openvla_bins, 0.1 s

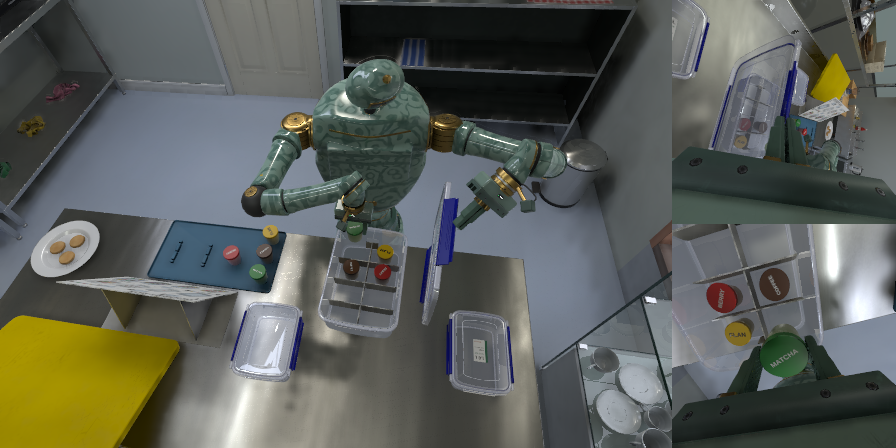R 60 16 1244, 6 57 82, -98 -13 17, 55. L 297 -2 929, -64 68 36, -75 -47 -45, 2. Base. Camera 1204, -7 -57 -82

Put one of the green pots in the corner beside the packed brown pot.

129 136 140 127 129 127 105 128 128 128 128 128 128 1 128 128 128
